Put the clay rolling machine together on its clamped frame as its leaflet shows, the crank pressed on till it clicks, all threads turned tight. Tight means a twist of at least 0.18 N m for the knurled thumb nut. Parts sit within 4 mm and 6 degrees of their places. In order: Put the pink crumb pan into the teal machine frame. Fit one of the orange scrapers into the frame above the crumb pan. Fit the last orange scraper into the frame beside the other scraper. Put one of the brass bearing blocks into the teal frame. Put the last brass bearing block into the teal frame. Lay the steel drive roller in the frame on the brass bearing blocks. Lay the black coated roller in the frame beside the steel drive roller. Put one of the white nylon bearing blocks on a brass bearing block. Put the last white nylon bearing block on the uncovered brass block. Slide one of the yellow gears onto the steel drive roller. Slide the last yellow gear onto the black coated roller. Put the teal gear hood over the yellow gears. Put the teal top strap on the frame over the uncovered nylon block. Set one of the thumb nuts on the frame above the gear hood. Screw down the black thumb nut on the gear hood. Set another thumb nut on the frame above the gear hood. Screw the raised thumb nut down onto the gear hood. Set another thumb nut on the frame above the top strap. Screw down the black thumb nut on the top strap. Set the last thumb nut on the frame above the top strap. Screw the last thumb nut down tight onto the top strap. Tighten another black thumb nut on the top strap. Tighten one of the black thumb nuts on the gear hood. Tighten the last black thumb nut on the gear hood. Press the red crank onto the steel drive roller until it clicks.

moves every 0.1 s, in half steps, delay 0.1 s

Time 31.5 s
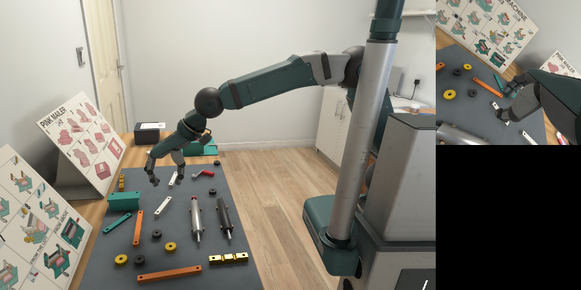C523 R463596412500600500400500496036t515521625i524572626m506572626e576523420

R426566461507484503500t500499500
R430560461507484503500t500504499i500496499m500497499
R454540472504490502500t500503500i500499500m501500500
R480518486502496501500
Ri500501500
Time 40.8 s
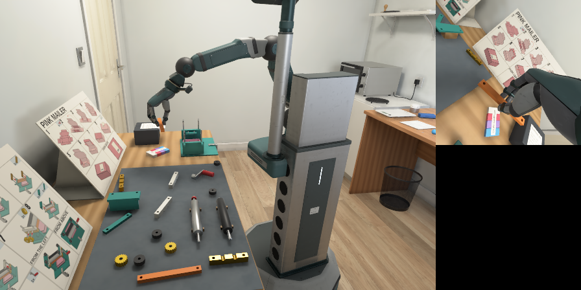C523 R445587519499600506405501469009t515531625i524555626m506554626e556517549

R562498595503514499500
R568500591501514498500t500519494
R568504585501514498500
R558518569501512498500
R541538550501510498500
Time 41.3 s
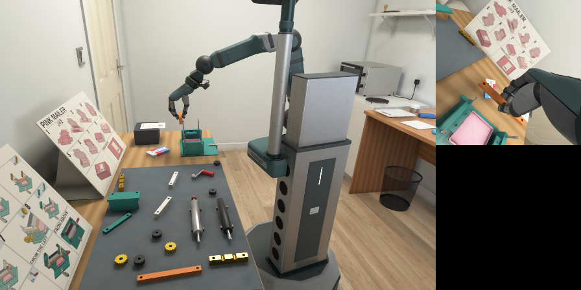C523 R462587542500600507402501482009t515531625i524555626m506554626e575512556

R520556527
R507564512
R500568504501500498500
R499566502
R499546502
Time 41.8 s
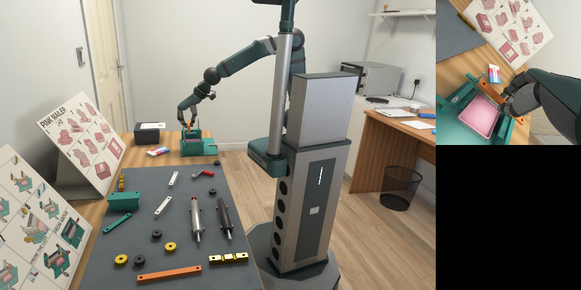C523 R468602549501600507401502486009t515531625i524555626m506554626e575512557

R500520500
R500506500
hold
hold
hold
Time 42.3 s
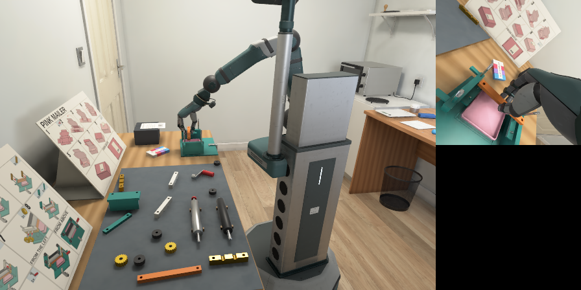C523 R467608549501600507401502486009t515531625i524555626m506554626e572512557

R503504499504494502500
R503510499505490503500
R501514498
R500516500
R500516500
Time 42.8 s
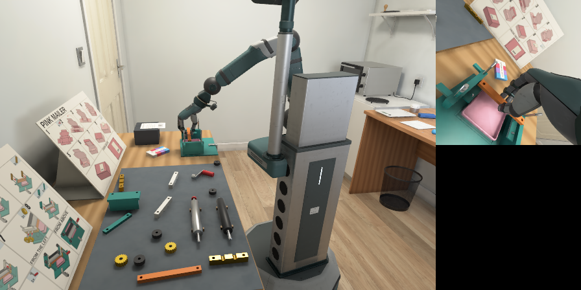C523 R468610549500600510402501482009t515531625i524555626m506554626e572512557

R502514501
hold
R500502500
hold
hold
Rt500510498i499496499m500495498
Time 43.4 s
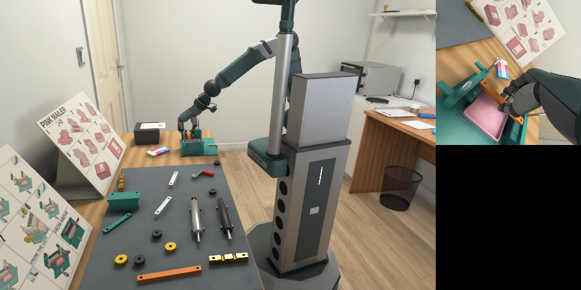C523 R468612549500600510402501482009t514531625i524555626m506554626e570512557

Rt501500500i500499500m500499500
Rt500498500i500502500m500502500
Rt500496500i500505500m500504500
Rt500492499i500513500m500513499
Ri500513499m500514499
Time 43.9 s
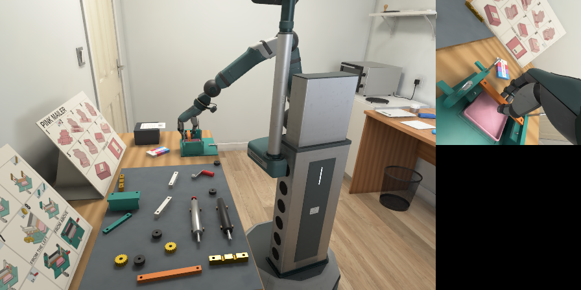C523 R468613549500600510402502482015t515527625i524558626m506557626e570513557

Rt500499499i500508499m500509499
Rm500503500
hold
Rt500502500
R500490500i500499500
R500470500
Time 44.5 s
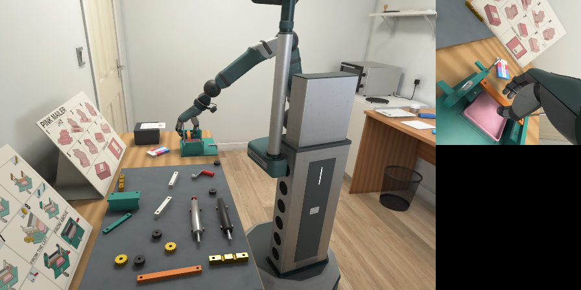C523 R468613549500600510402502482028t515525624i524568625m506568625e570513557

R500446500
R502428501
R502416501
R500408500
R500424500
